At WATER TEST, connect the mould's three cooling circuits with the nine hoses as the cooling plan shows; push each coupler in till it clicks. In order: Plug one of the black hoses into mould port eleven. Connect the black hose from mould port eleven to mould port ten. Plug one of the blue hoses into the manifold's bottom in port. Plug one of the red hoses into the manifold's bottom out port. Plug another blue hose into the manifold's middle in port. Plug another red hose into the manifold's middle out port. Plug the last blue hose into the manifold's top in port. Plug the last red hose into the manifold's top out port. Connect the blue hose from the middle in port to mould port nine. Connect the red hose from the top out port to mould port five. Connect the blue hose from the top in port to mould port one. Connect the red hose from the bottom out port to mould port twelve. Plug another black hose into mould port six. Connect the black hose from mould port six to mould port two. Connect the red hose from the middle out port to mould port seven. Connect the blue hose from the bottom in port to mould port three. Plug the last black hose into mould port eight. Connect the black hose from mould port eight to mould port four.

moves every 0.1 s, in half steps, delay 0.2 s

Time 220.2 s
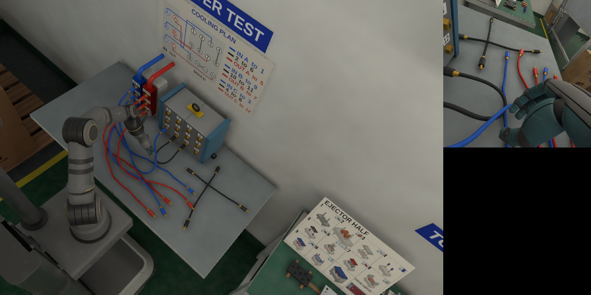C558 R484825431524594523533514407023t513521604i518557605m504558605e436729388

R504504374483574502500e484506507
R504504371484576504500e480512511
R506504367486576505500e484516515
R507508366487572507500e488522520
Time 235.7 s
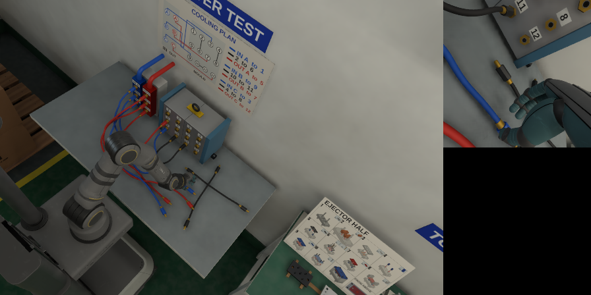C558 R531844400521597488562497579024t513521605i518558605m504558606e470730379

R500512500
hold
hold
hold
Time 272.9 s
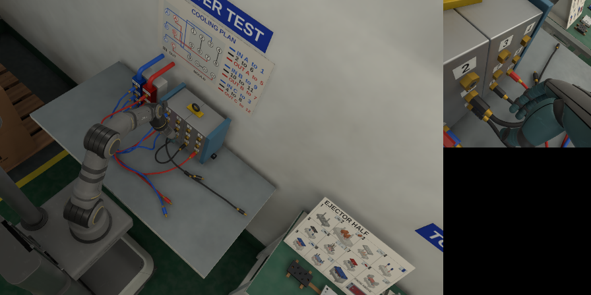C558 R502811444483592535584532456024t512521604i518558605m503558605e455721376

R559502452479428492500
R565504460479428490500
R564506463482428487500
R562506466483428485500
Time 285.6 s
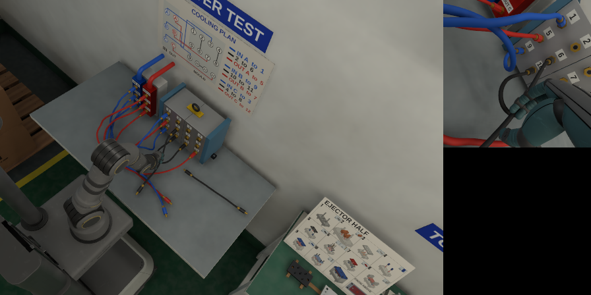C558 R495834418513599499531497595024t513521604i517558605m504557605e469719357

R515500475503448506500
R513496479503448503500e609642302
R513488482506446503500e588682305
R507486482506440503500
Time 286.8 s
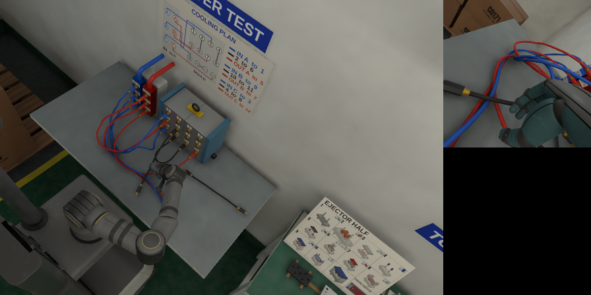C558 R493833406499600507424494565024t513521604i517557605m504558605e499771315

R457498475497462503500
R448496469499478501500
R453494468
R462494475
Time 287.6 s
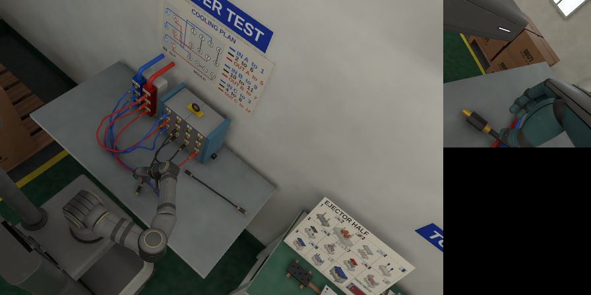C558 R479832399495600505407494536024t513521604i517557605m504558605e499771314

R497520494491498503500
R495540489483494505500
R495554489480492508500
R497550494481492507500
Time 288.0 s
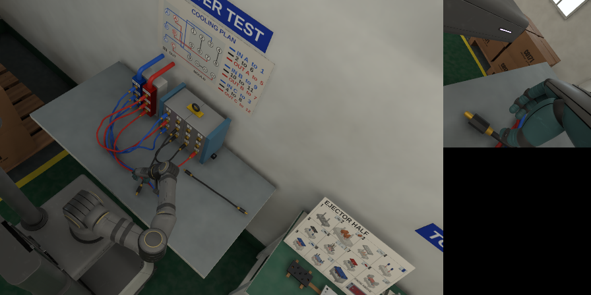C558 R478835397493600500407494536024t513521604i517557605m504558605e500771316

R499542499e511524526
R501534501493498501500e507522516
R501528501e504520510
R503520503e504510507
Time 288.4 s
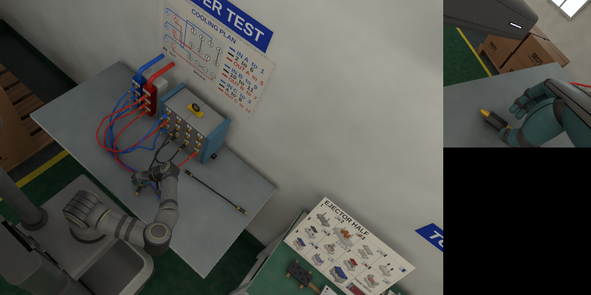C558 R478843396490599491406494533024t513521604i517557605m504558605e502775321

R500512503e501504504
Re501502501
hold
hold
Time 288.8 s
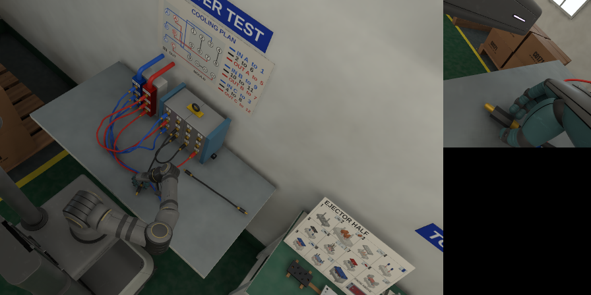C558 R478846397490599491406494533024t513521604i517557605m504558605e502776322

R503498500
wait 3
Rt500502500i500498500m500498500
Rt500504500i500496500m500496500
Rm500496500
Rt500504500i500496500m500496500
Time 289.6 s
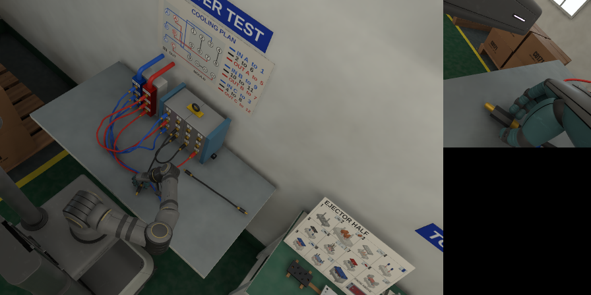C558 R478846397490599491406494533021t513522604i517556605m504556605e502776322

Rt500503500i500496500m500496500
Rt500503500i500496500m500496500
Rt500499500i500501500m500496500
Rm500495500
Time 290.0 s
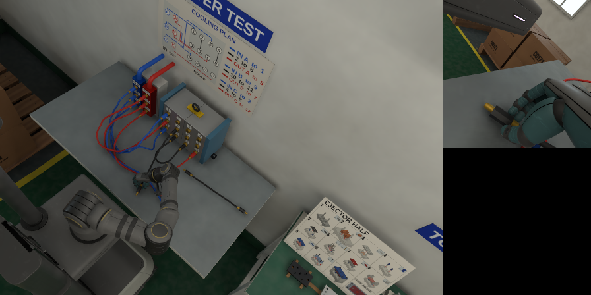C558 R478845397490599491406494533014t513525604i517552606m504551605e502776322

Rm500495500
Rt500504499i500497499m500500499
Rt501513497i500491498m500499499
Rt502521493i500487496m500496497
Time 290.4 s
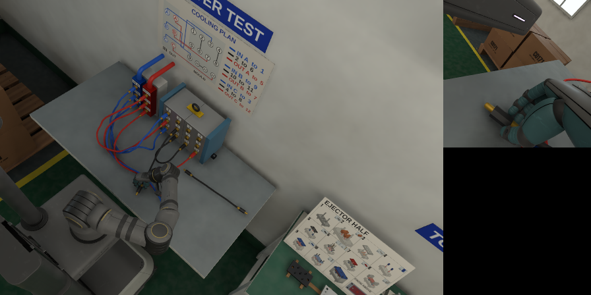C558 R478845397490599491406494533014t513523604i517553605m504548605e502776322

Rt502522492i500487495m500494497
Ri499486495m500493497
R500496500
R500482500
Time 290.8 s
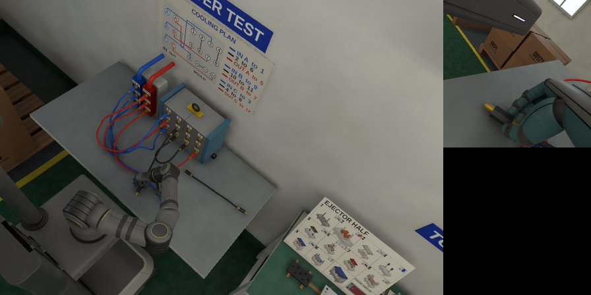C558 R478845397490599491406494533010t513527604i518551605m503549605e502776322

R500466503500504500500m501492497
R503454506499516499500
R504448510497534497500
R507446513493552496500
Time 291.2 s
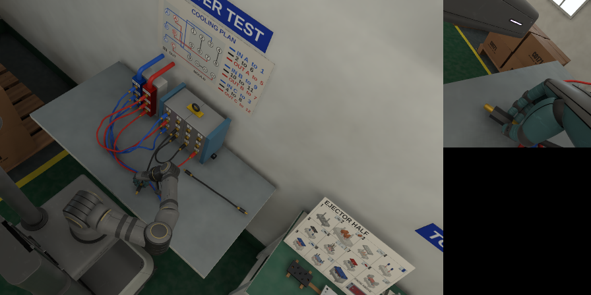C558 R478841397490599491407494536010t513527604i517551605m504549605e502773320

R509442519493566496500t502521492i500486494
R512444521490572496500
R514446526490574496500e472438474
R515450527490576498500
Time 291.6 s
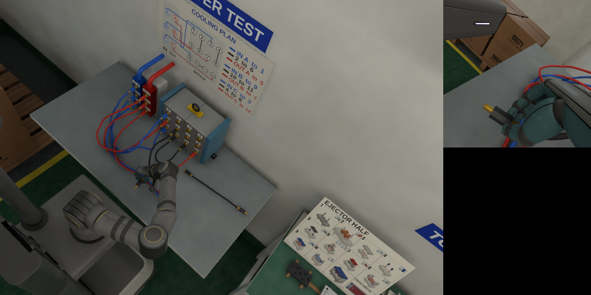C558 R480831400490599490426499567010t513527604i518550605m504548605e498764315

R516452529489576500500
R516456529490576501500
R516460529489576503500
R516462531489576503500
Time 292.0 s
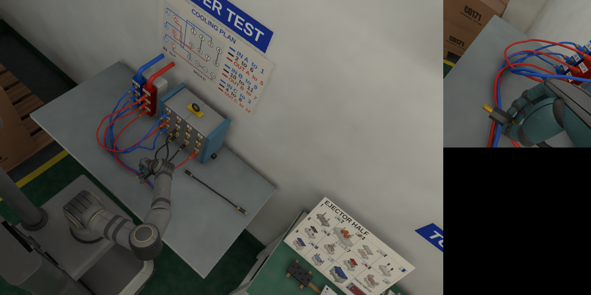C558 R482822405486598488464506593010t513527604i519550605m504548605e493750313

R516462531490576504500
R516466534490576504500
R516468534491576505500
R518472536493576507500
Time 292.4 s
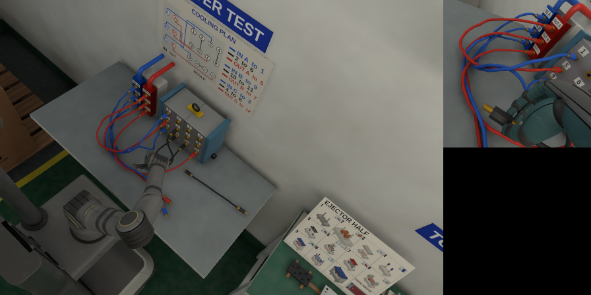C558 R485815410479597490510512599010t512527604i519550605m504548606e483733319

R516474537494576508500
R516478537494576508500
R515480539496576510500
R515486539496576510500e427462580
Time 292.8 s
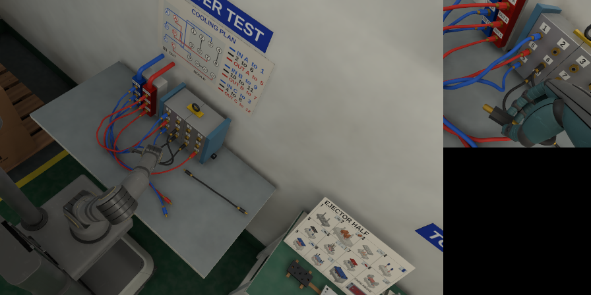C558 R487811417471596497553518583010t512527604i519550605m504549606e470719332

R515490539497576511500e437474576
R515492539498576510500e453484567
R515490539500578511500e472494555
R513490537501578510500e492500541
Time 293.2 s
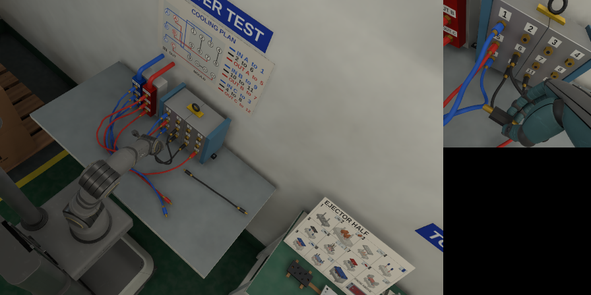C558 R489809424466594510583525550010t512527604i519550605m504549606e459713346

R513492537503578511500
R513492537504576510500
R515492536505576509500
R516492537505576509500
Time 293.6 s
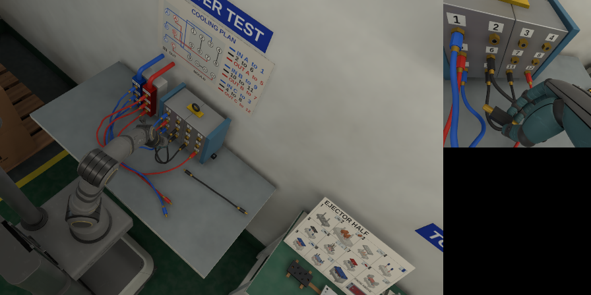C558 R492807431468591527595531507010t512527604i519550605m504549606e459714353

R519494540507576507500
R523496542507576507500
R527498543508572506500
R530500540507562504500
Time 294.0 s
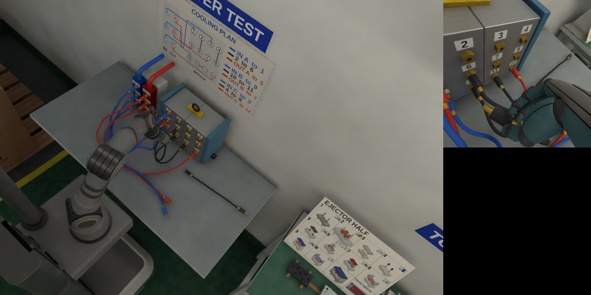C558 R495806439480588542586536465010t512527604i519550605m504549606e463717360

R530500540506548503500
R532502539504530502500e530530535
R530500537
R523500525
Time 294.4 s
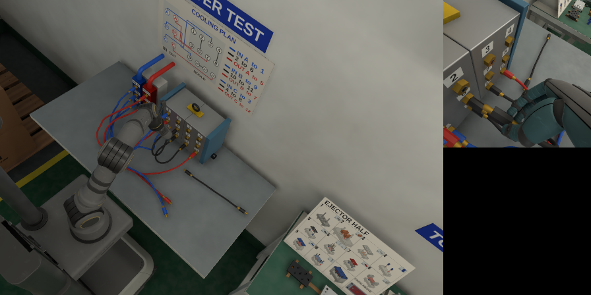C558 R501806447493586550570540441010t512527604i519550605m504549606e468722368

hold
hold
hold
R503498503497500503500
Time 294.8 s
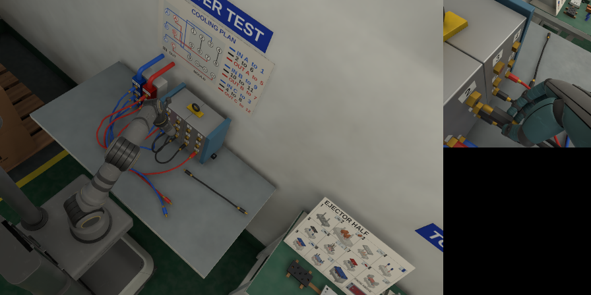C558 R504806450494586550569540440010t512527604i519550605m504549606e471725370

R506496506493500507500
R507494507490500510500
R507496507490500510500
R508496506
R507498507
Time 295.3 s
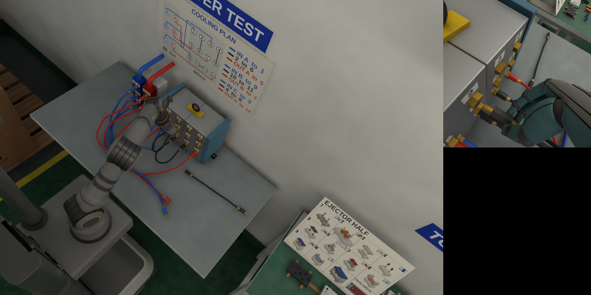C558 R504805451490588547567540438010t512527604i519550605m504549606e473727372

R508498506
R506500506
R507500507
R507498507
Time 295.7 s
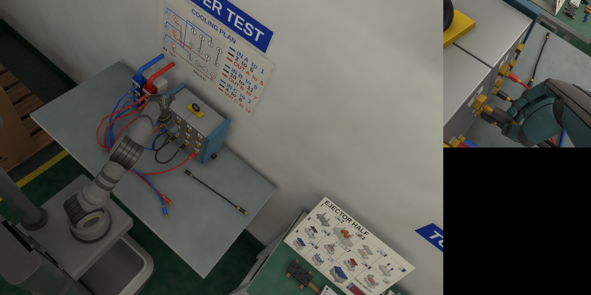C558 R505805452489589545567540437010t512527604i519550605m504549606e474729373

hold
hold
hold
R506500506501498499500
